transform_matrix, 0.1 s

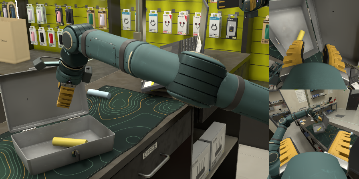R 398 -127 372, 49 87 -11, 87 -50 -5, 87. L 713 343 163, 47 -11 -88, 56 -73 39, 51. Camera 47 1029 504, 50 -80 -33, -85 -52 -2
right matrix: 0.102 0.867 0.488 0.398 0.074 -0.496 0.865 -0.127 0.992 -0.052 -0.115 0.372; gripper: 0.087
left matrix: 0.681 0.563 0.468 0.713 0.677 -0.728 -0.109 0.343 0.279 0.391 -0.877 0.163; gripper: 0.051

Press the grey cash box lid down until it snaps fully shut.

left matrix: 0.607 0.616 0.502 0.723 0.769 -0.616 -0.173 0.334 0.202 0.491 -0.848 0.196; gripper: 0.049
